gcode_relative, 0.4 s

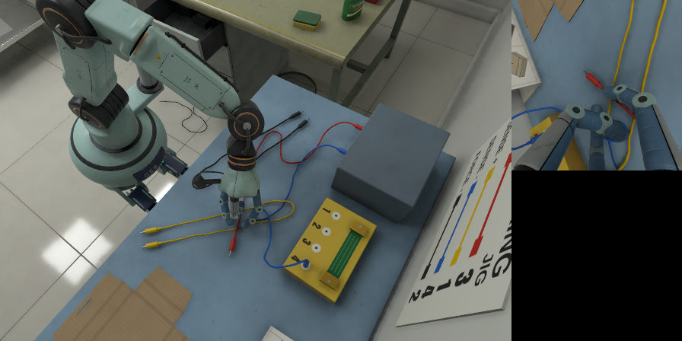R 504 -57 43, 23 -57 -79, -29 73 -61, 29, tips 0 29 103, 17 9 146, -17 9 146. Base. Camera 723 -209 744, -33 37 -87, 81 58 -6

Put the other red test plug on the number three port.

G91 G1 X7.3 Y-24.2 Z-8.5 A0.2 B-0.1 C-0.3 S29.1
